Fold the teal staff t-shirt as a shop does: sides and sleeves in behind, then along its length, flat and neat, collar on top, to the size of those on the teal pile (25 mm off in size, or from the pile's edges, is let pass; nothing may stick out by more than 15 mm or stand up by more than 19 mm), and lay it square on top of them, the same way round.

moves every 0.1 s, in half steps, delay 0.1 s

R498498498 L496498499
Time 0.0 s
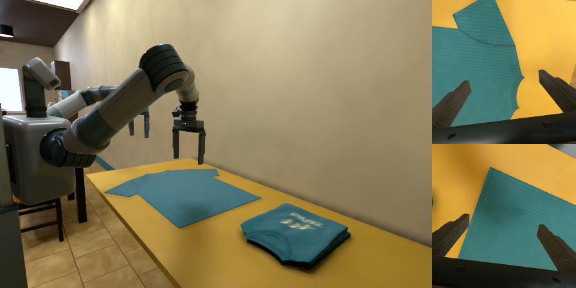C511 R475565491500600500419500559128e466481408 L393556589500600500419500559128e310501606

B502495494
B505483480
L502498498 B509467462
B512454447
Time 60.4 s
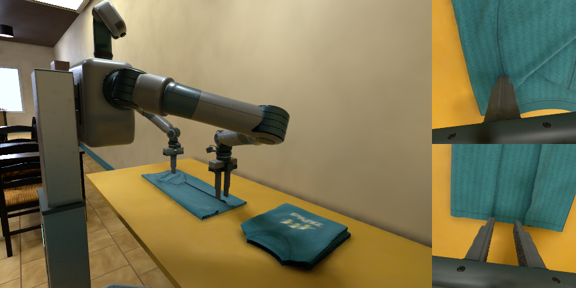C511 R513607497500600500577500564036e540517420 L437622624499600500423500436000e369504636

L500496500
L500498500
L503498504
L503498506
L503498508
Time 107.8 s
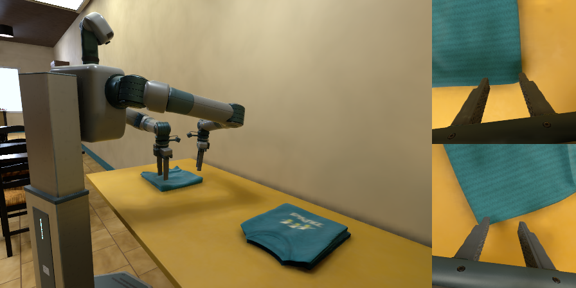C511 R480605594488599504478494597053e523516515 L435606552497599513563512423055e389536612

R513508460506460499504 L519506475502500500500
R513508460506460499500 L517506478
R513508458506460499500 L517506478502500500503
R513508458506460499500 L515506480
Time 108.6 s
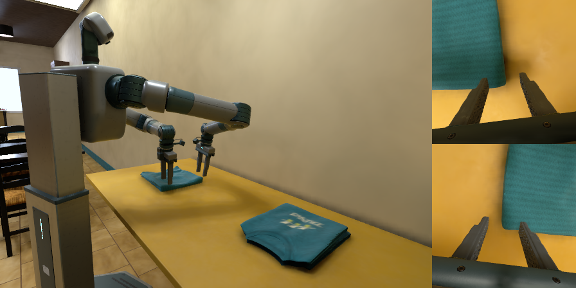C511 R485608581487599506438487578057e526515503 L442608545497599515563513423058e395538605

L496498501500500500500
R498498498500500500500
hold
hold
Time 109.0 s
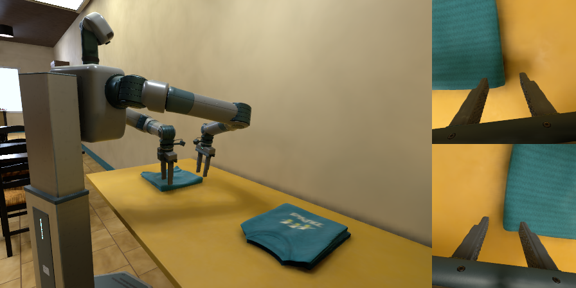C511 R485608581487599506438487577057e527515503 L441608545497599514563513423058e395538605

hold
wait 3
R496498501 L496498501
L494498501
hold
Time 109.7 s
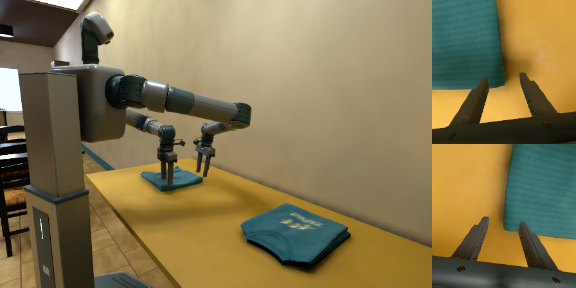C511 R485608581486599506438487577057e527515503 L441608545497599514563513423058e395538605

hold
hold
R496504501 L496506503500500500497
R494510503500500500497 L496512503
R492518503 L495520505500500500497
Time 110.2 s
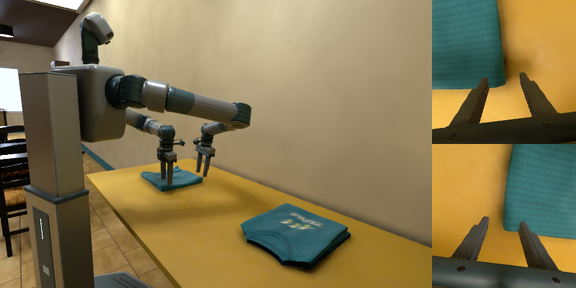C511 R485609581486599506438487577057e526516503 L441609546497599514563513423055e394538605

R493522505500500500496 L495522505500500500496
R492524503 L495524505
R492524503 L495526505
R494524503 L495526505
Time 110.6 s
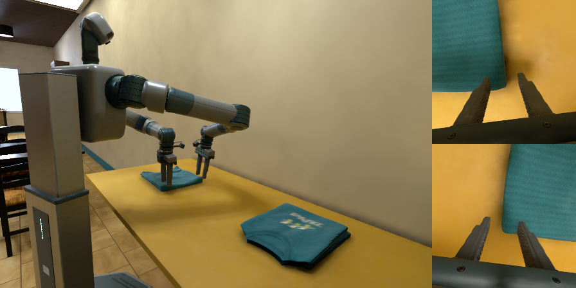C511 R484613582486599505438487577052e525518505 L441613547496599514563513423051e393540605

R494524503502500500500 L494526503
R496522503 L494524503
R496522501 L496522501
R496520501 L496518501
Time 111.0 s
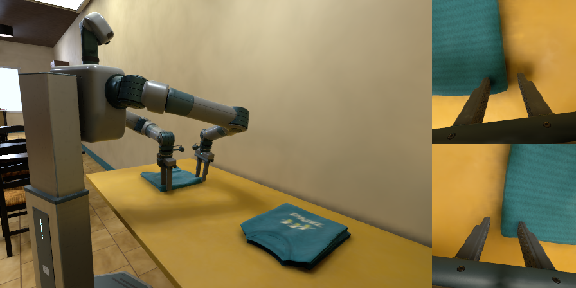C511 R483617582486599506438487577052e525521505 L440617547496599514563513423051e392542605

R496518501 L498516498
R498514500 L498516498
R498512500 L498514498
R498510498 L498512498
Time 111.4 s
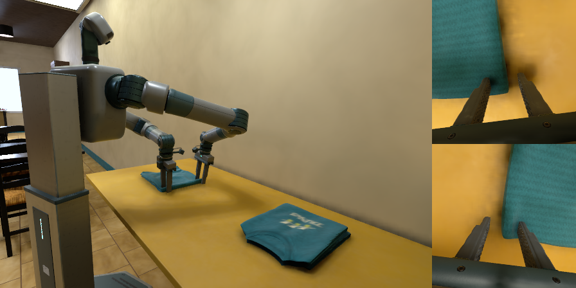C511 R483621582486599506438486577052e524522506 L440621547496599514563514423051e391544604

R498508498 L498510500
R498506498 L498508500
R498506498 L498506500
hold
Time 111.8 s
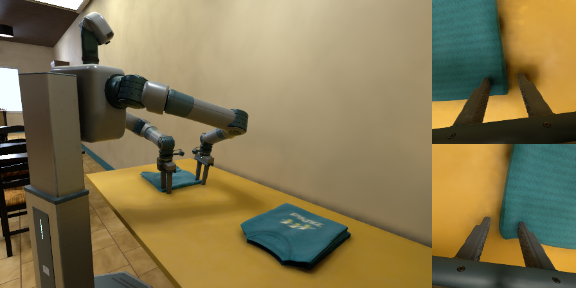C511 R483622582486599506438486577052e524523506 L440622547496599515563514423051e391544604

hold
hold
R494502503500500500493 L494504503502500500494
R491502507500500500487 L491502507502500502488
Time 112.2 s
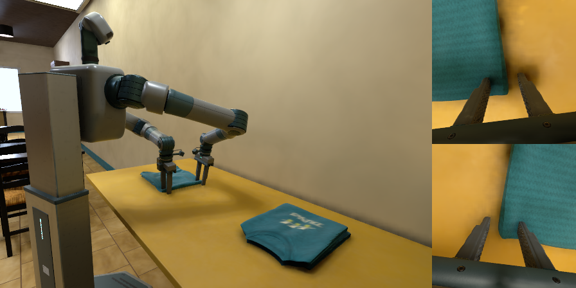C511 R483622582486599507438486577050e524523506 L440622547496599515563514423046e391544604

R489502510502500502500 L491502509502500502500
R491502507503500504494 L491502507502500502494
R493502505 L491502509504500503500
R493502505504500503494 L491502507504500503493
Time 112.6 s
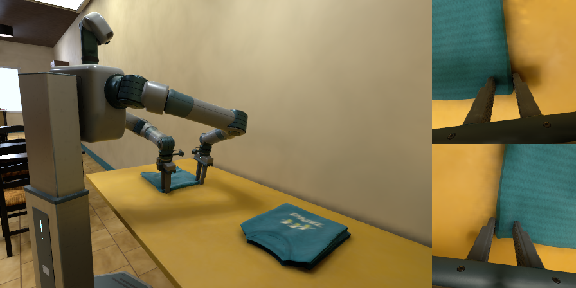C511 R482622584484598508438484577033e524524506 L439622549495598517562516423033e392544604

R493502505504500503500 L491502507504500503500
R493502505504500503495 L493502507504500503495
R493502505504500503500 L493502507504500503500
R495502505504500503494 L491504507504498503494
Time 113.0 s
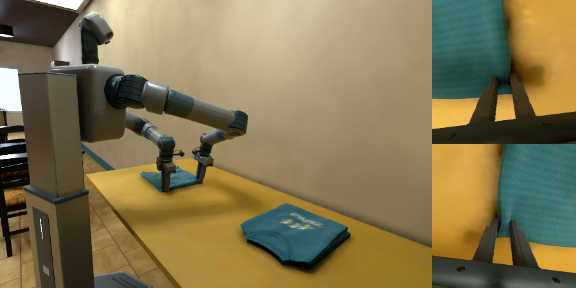C511 R481622585482598511439480576023e524524505 L438622550492598520562520424023e393543603

R493502505504500503500 L491502507504498503500
R493502505502502502494 L491504507504498503494
R493500505 L491502507502500502500
R493502505500500500493 L491504507502500500493
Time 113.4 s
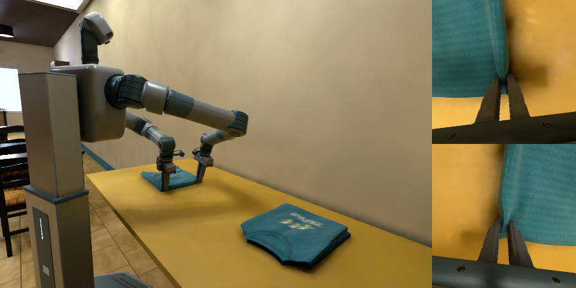C511 R481622586481597513439478576014e524524504 L437622551491597522562523425013e393543603

R493502505500500500493 L491502507500500500493
hold
hold
hold
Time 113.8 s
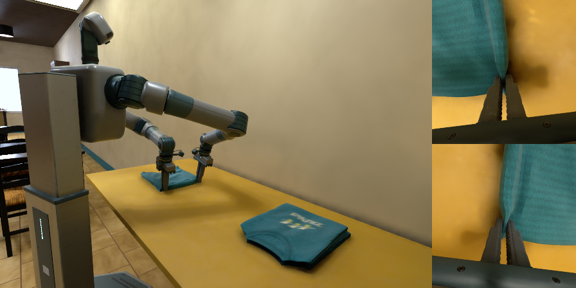C511 R480622586481597513439478576009e524524505 L437622551491597522562523425008e393543604

hold
R496492501 L494490503
R494480503 L495478505
R494466503 L495466505
R493458505 L495458505500500498500
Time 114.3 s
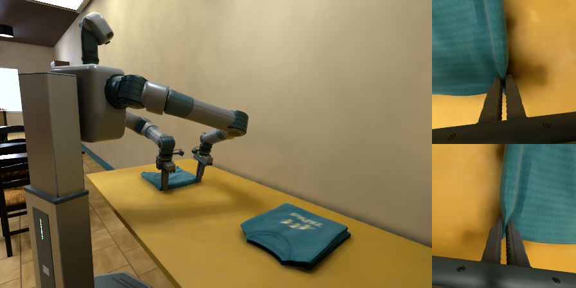C511 R480619587481597513439478576008e524523505 L436619552491597522562523425007e393542605

R493450505e505472507 L493452505
R493448505498500498500 L491448505498500498500
R493444505 L491446505
R491442507 L493442507498500498500e505450524
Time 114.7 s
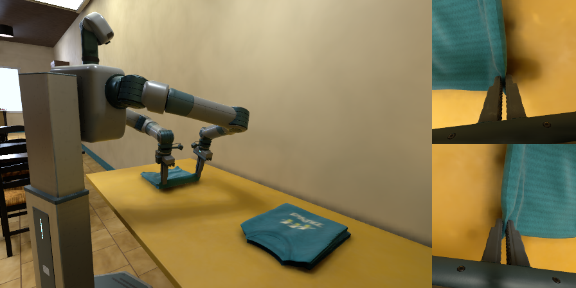C511 R479611588482598512439479577008e525518506 L436611553492597521562521425007e392538608

R491438509498500498500 L491440507e512432527
R489436508 L491436509498500498500e508432527
R487434510496500497500 L489434510e498446529
R485432510 L487430512496500499500e490454530
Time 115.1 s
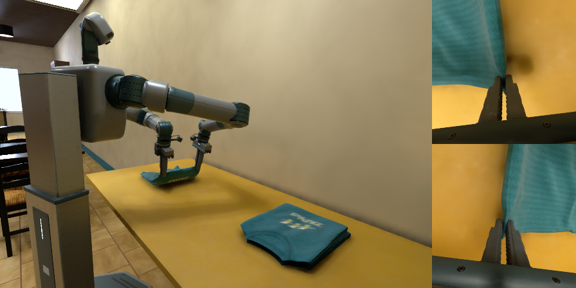C511 R478601589482598511439480577008e526513508 L435600554493598520562520424007e394527612

R484428514496498497500 L484428514496500497500e492430533
R484426514496498497500 L484426514495500495500e489420538
R482422517493500495500 L482424517493500495500e483426537
R480422519493500495500 L480424517493500495500
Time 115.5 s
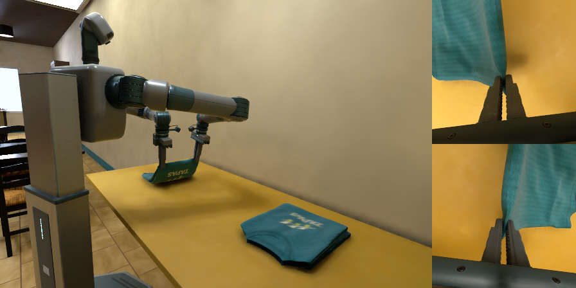C511 R475588592485598508438484577008e525507512 L432588557496598517563516424007e392515618

R478422519491500493500 L478424519493500495500
R477424521491500493500 L477424521493500495500
R477424521493500493500 L477426521493500495500
R477426521493500495500 L477426521493500495500
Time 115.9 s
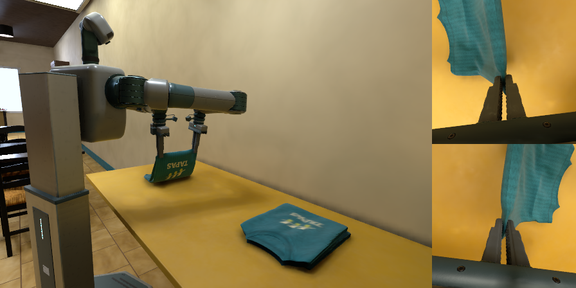C511 R472575596488599504438490578008e523500520 L429575561499599513563511423007e386508624

R474428520493500495500 L475430522494502497500
R475430522493500495500 L475430522494502497500
R471432524493498495500 L473432524493500495500
R469434524493498495500 L471434524493500495500
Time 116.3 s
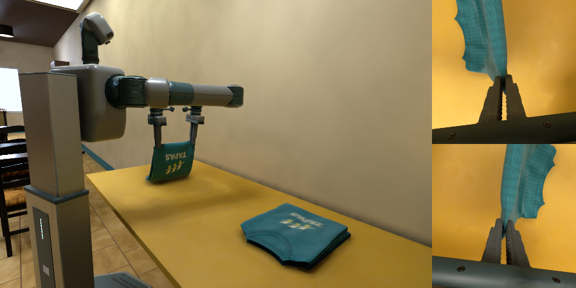C511 R468564599491600500437494578008e519493528 L425564565502600509563506422007e379501630

R471436522493500495500e472456546 L471436522493500495500
R470438520493500495500 L470440520494500497500
R476440515495500495500 L476442515496500497500
R479442511 L479444511
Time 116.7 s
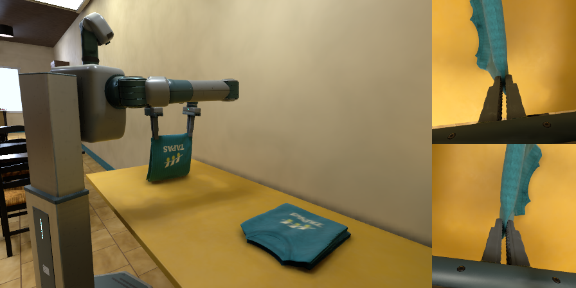C511 R464553603494600496437499578008e515486535 L421553569505600505563501422007e371495635

R483444506 L483446506
R486446504 L484446504
R486450502 L486450502e481444507
R486452500 L486452500e478428505
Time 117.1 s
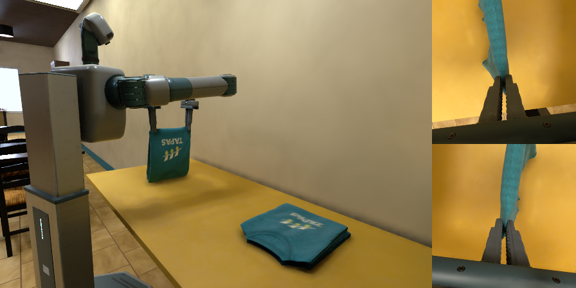C511 R461544604495600496437500578008e513481537 L418544570505600505563500422007e369488636

R486454500 L488454500e480432503
R486458500 L488458498e484456502
R488460500 L490460497e486470502
R492462499 L490464497
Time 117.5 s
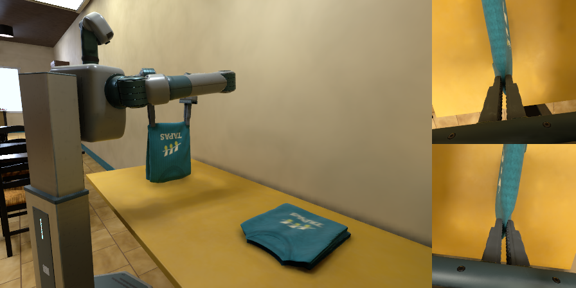C511 R460537605495600496437500578008e511477538 L417537570505600505563501422007e366478636

R492464497 L492466497
R491468495 L492468497
R491472495 L493472495
R493476495 L493474495
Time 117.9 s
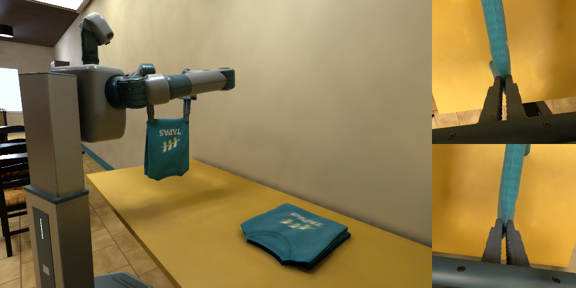C511 R459532604495600496437500578008e511474538 L416532570505600505563501422007e365474635

R494482497
L496490499
hold
hold
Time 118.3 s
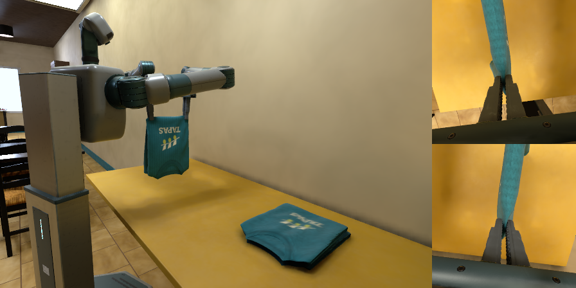C511 R458530604495600496437500578008e510473538 L415530569505600505563501422007e365473635

hold
R498498498
hold
hold
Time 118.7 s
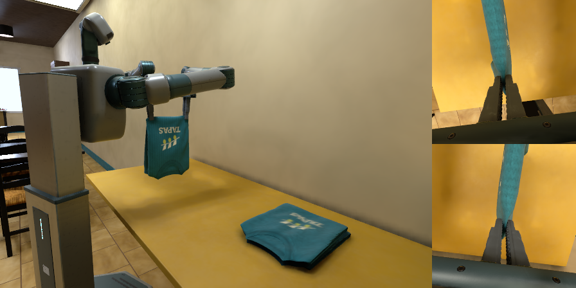C511 R458530604495600496437500578008e510473538 L415530569505600505563501422007e365473635

hold
hold
hold
hold
hold
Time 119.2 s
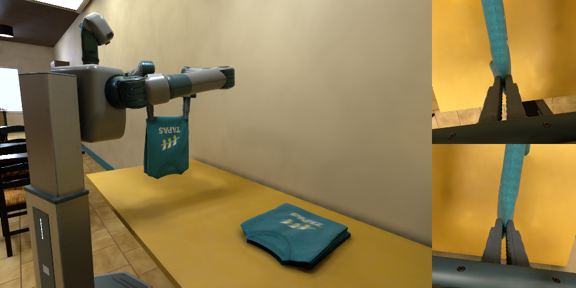C511 R458530604495600496437500578008e510473538 L415530569505600505563501422007e365473635

hold
hold
hold
R501496490500504500500 L497498496498504498500
R506496481498508498500 L495496493498508498500
